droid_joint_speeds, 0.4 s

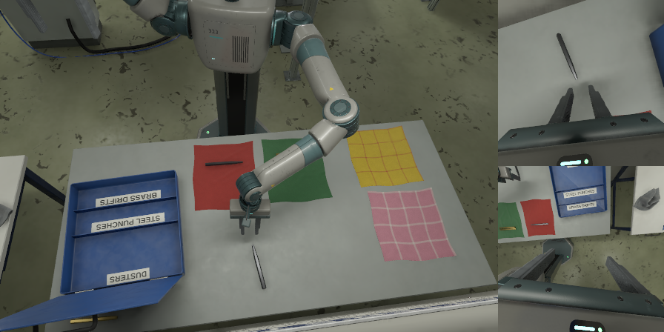R joints -10 139 42 86 -39 111 -150, 432 -369 1491, 0 0 -100, 0 -100 0, 128. L joints 97 24 -111 81 86 -68 66, 753 153 968, 23 5 -97, 12 -99 -3, 38. Torso joints 760. Base. Camera 1045 144 2045, -45 -2 -89, -11 99 4

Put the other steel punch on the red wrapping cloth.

[0.00, 0.00, 0.00, 0.00, 0.00, 0.00, 0.00, 0.00, -0.13, -0.16, 0.07, -0.65, 0.06, 0.00, -0.09, 0.70, -0.001, 0.000, 0.000, 0.000]
